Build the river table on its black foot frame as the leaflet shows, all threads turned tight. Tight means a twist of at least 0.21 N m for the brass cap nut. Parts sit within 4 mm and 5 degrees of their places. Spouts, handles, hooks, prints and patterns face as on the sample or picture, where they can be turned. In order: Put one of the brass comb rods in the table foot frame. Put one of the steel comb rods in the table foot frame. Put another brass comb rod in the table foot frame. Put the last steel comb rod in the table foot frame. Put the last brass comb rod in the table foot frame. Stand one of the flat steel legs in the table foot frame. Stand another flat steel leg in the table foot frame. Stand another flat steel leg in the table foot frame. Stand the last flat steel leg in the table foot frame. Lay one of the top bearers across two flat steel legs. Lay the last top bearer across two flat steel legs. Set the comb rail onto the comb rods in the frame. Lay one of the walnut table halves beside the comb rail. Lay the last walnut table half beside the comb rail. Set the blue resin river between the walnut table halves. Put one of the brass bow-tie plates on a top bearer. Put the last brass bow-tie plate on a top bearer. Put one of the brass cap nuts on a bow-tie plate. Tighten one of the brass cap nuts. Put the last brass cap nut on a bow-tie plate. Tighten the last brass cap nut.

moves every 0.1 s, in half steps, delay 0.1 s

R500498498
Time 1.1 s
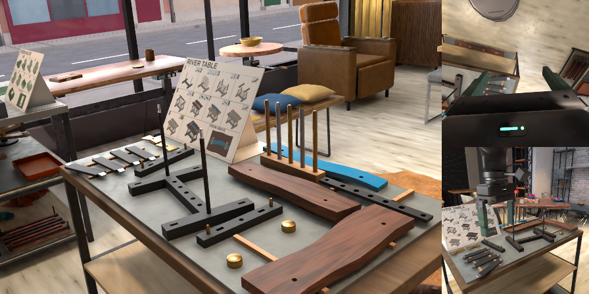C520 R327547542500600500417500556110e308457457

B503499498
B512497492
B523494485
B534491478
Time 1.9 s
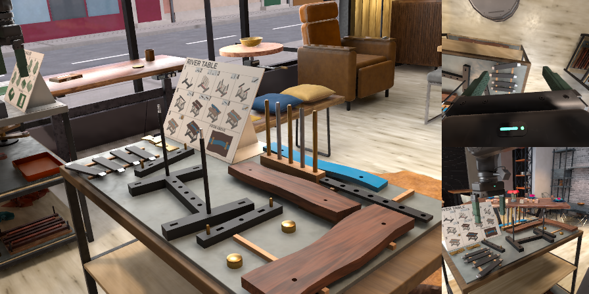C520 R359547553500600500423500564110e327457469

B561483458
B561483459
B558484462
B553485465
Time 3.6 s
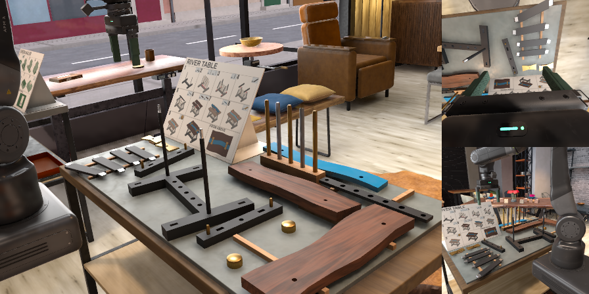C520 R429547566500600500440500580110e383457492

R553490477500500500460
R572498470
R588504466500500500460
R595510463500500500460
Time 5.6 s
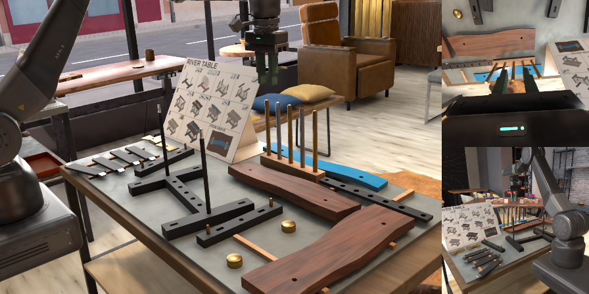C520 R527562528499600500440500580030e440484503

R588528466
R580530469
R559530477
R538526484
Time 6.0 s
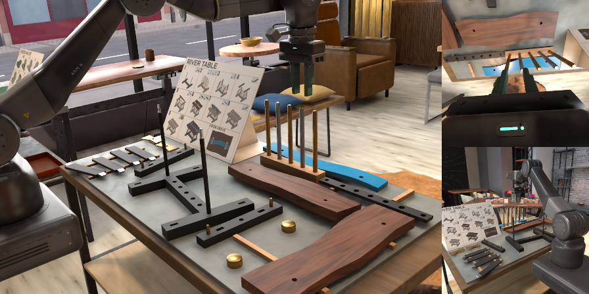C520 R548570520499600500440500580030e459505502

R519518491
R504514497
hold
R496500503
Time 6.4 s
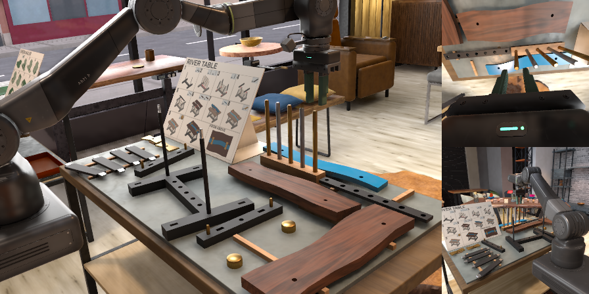C520 R552574518500600500440500580030e461509502

hold
hold
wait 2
R496496499
R494496499
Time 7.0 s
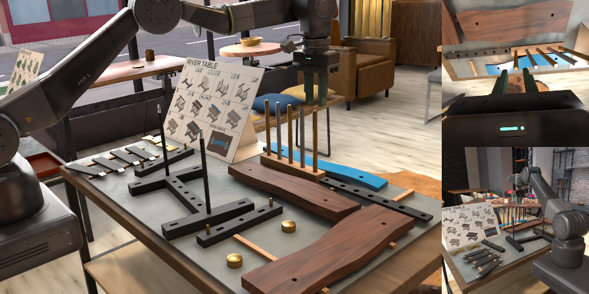C520 R552574518500600500440500580030e461508502

hold
hold
hold
R496514503
R496534503
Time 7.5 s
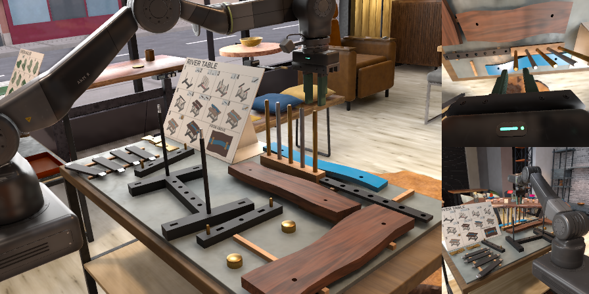C520 R552574518500600500440500580030e461508502

R496546503
R496548501
R496538501
R496522501
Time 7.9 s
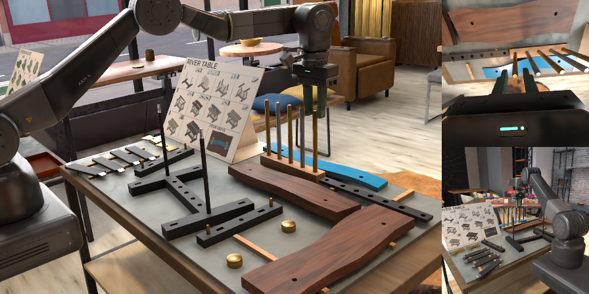C520 R552584519500600500440500580030e462510502

R496508501
R498500500
hold
R498498498502500500470
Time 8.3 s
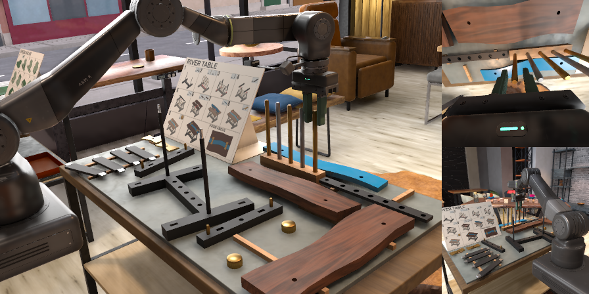C520 R552587519500600500440500580030e462510503

hold
hold
hold
hold
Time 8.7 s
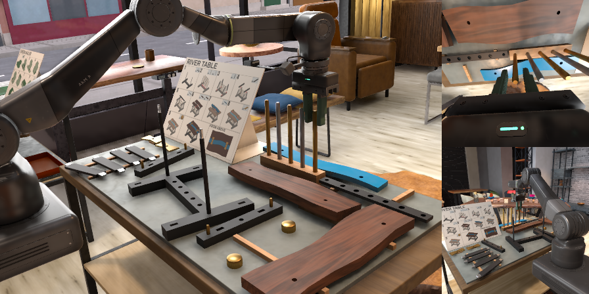C520 R552586519500600501440499580020e462510502

hold
hold
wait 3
R496482501
R496464501
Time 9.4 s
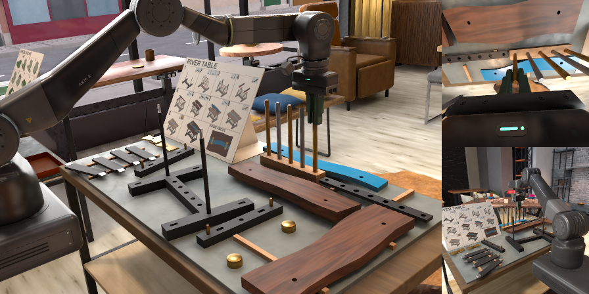C520 R552586519500600500440500580011e462510502

R487450496
R474450490
R448456480
R426470467500502500500
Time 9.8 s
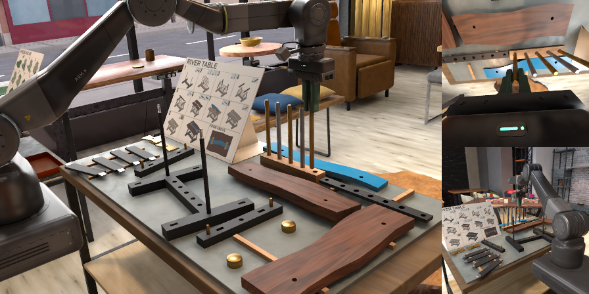C520 R548577517500600501440499580012e459504501

R409480460500506500500
R402486459498508500500
R400490457498508502500
R400492457500508502500
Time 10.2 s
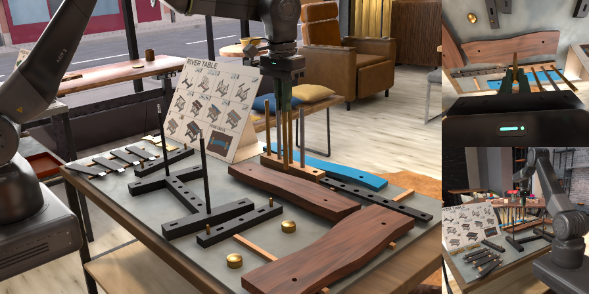C520 R526573507500600500444500583011e440481493

R400494455500508500500
R398496455500508500500
R398498457500508502500
R400500457498508502500
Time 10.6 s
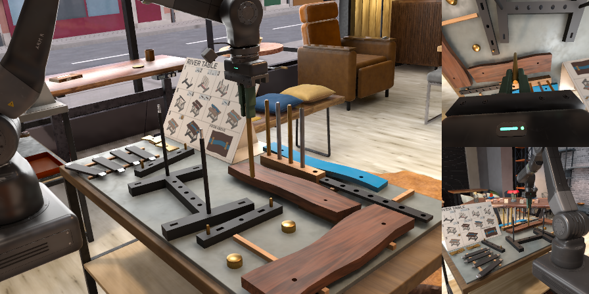C520 R506573499500600501449499586011e427471488

R402502457498508500500
R402506457500506500500
R413510461500504502500
R431514470500504502500
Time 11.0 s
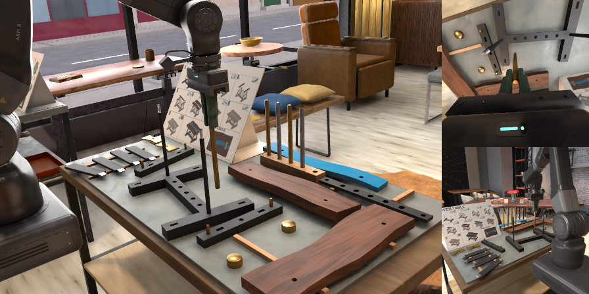C520 R483575488500600501453500589011e409461481

R454518481
R474520490
R489516496
R498510498
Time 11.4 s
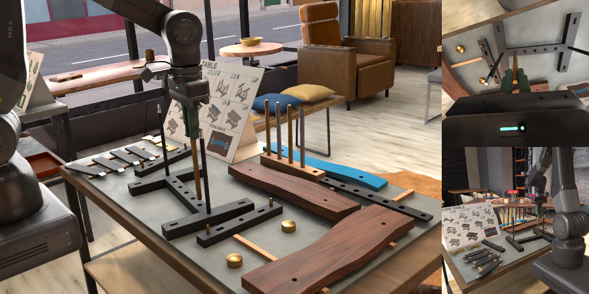C520 R476579485500600501454499589011e407460480

hold
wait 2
R498498500
R498502500
R498504498
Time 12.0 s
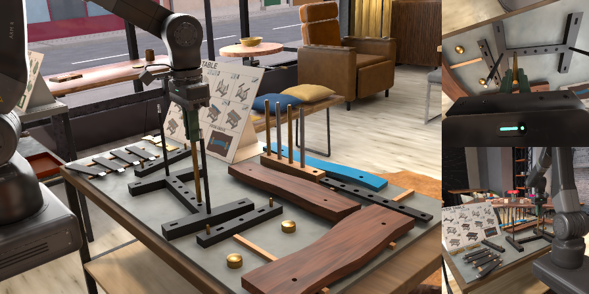C520 R477580485499600501454499589011e407460480

R498506498
R498508498
R498508500
R498508500500500498500
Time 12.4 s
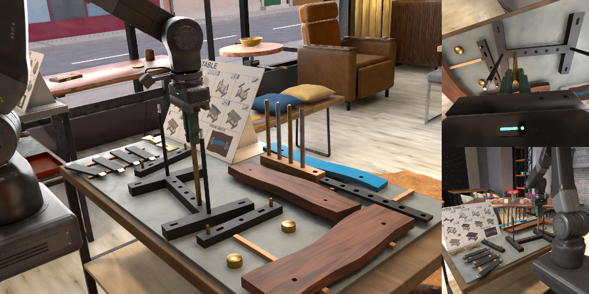C520 R477582485499600501454499589011e409461480

R498508500
R498510500
R498510500
R498510500
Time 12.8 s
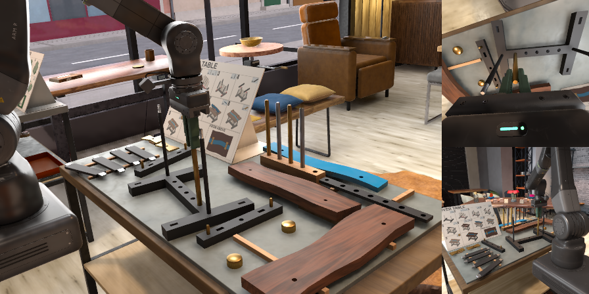C520 R477584485500600500454500589011e410461481

R498508500
R498506500
hold
hold
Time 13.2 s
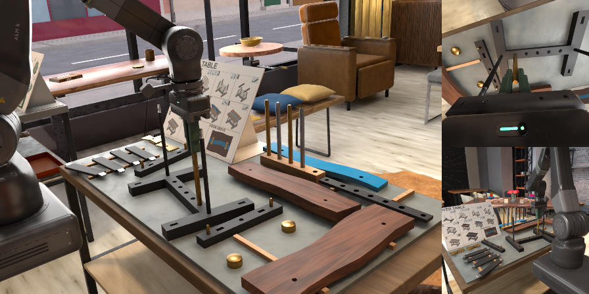C520 R477586485500600500454500589011e411462481

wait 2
R500500500
hold
R500500500500500500500
hold
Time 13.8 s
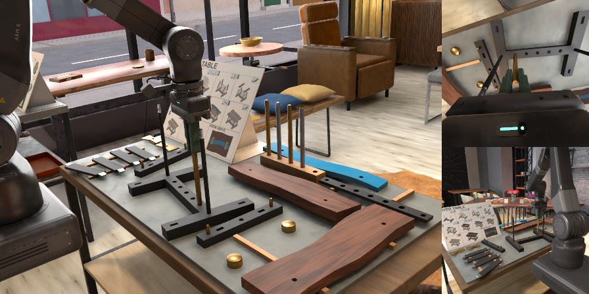C520 R477586485499600500454499589011e412462481

hold
R498500500500500500510
hold
hold
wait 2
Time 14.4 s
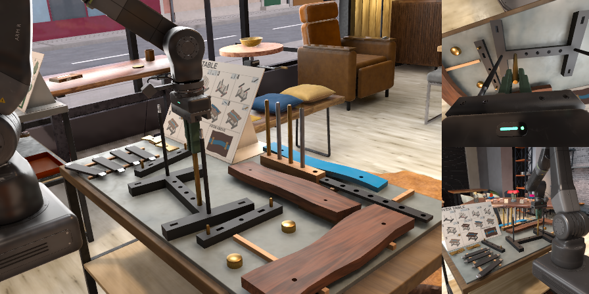C520 R477586485499600500454499589021e412462481

hold
hold
hold
hold
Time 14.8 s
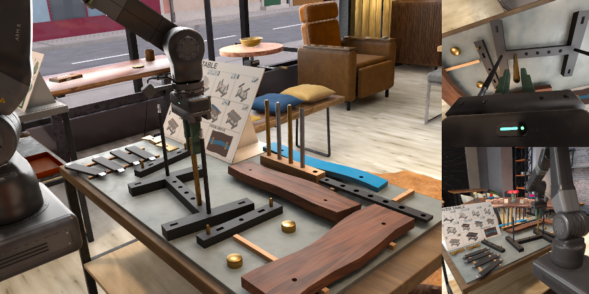C520 R477587485499600500454499589021e412462481

R498484500
R498464500
R500448502
R507442505500500500509
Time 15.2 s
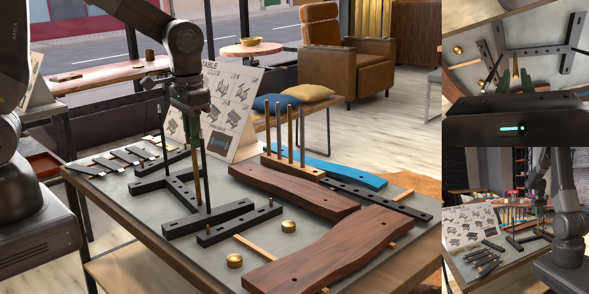C520 R477580486499600500454499589021e408460480

R525452516
R547466529500498500500
R570476544500496500500
R581482552500494500500
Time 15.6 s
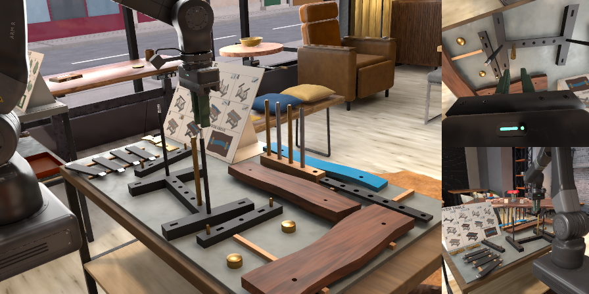C520 R485572490499600500454499589027e408460481

R586486555500492498500
R588488555500492498500
R588492555500492500500
R587494553502492500500
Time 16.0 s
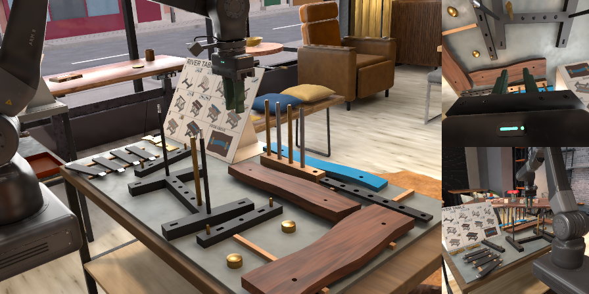C520 R507569504499600500448500585030e425469489

R585494553502492498500
R585494553500492498500
R586498555500492498500
R586502555502492498500
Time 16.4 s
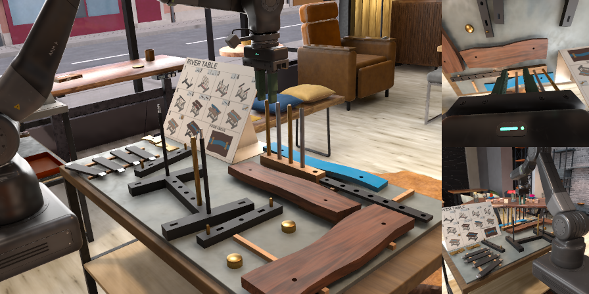C520 R524568514499600500443500582030e436478495

R581504552502494498500
R574508547500496500500
R556516536
R536520523502498498500
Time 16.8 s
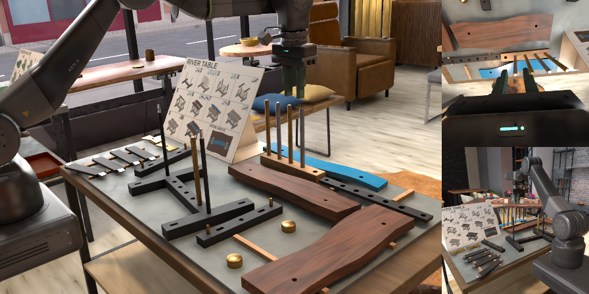C520 R542570525499600500440500580030e451496503

R516516512
R503512504
hold
R498500500
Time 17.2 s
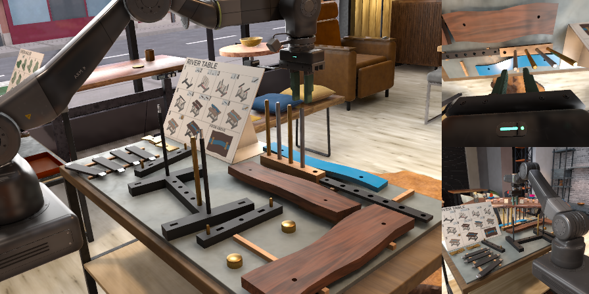C520 R545574527500600500439500580030e456503505

hold
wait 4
R496496499
hold
hold
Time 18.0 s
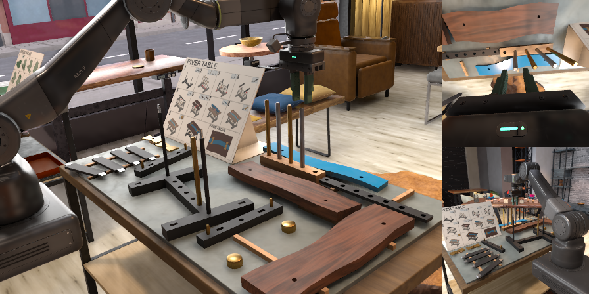C520 R545574527500600501439500580030e456502505

hold
R496516501
R496534501
R496546501
R498548500
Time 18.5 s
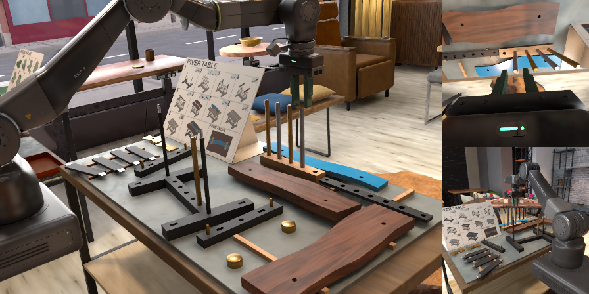C520 R545578527500600501439500580030e456503506

R498538500
R498522500
R496508499
hold
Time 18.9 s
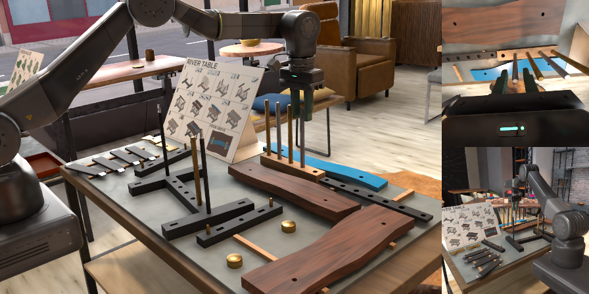C520 R545586527500600500439500580030e457505506

hold
R498496500500500500470
hold
R498498500
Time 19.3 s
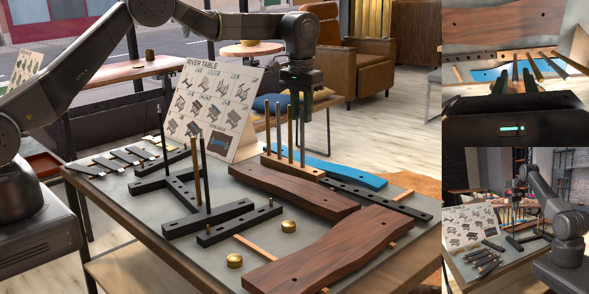C520 R545586527500600500439500580030e457505506

hold
hold
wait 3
R498482500
R496464499
